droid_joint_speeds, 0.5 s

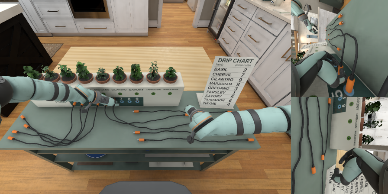R joints 64 61 -89 127 41 -102 88, 448 -236 898, 29 -57 -77, 89 45 0, 8, tips 15 25 91, 15 54 92, 5 37 62. L joints 83 49 -120 73 15 27 9, 568 182 827, 54 -11 -84, 20 98 0, 4, tips 18 -29 88, 15 -53 92, 5 -38 53. Torso joints 286. Base. Head 0 45. Camera 119 0 1411, 65 0 -76, 0 -100 0

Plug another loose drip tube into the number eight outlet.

[0.00, 0.00, 0.00, -0.01, 0.00, 0.01, -0.01, 0.89, 0.000, 0.000, 0.000, 0.000, 0.000, 0.000, 0.000, 0.000, 0.000, -0.21, 0.13, 0.56, 0.66, 0.43, -1.24, 0.27, 1.00, -0.004, -0.002, 0.003, 0.000, 0.006, 0.000, 0.000, 0.002, 0.007, 0.000, 0.000, 0.000, 0.000, 0.00, 0.00]
